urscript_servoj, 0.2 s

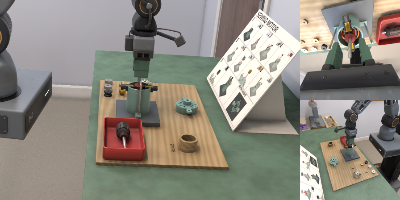R joints -14 17 115 0 48 7, 448 96 948, 0 0 -100, 13 -99 0, 38. Torso joints 482. Base. Camera 505 -1205 1409, -2 92 -39, 99 5 8
servoj([-0.2411, 0.2923, 2.0151, 0.0011, 0.8311, 0.1140])
rq_move(152)
set_torso([0.482])
set_base([0.000, 0.000, 0.0000])

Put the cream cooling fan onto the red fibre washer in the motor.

servoj([-0.2719, 0.2350, 1.9614, 0.0002, 0.9428, 0.1933])
set_base([0.000, 0.000, 0.0001])
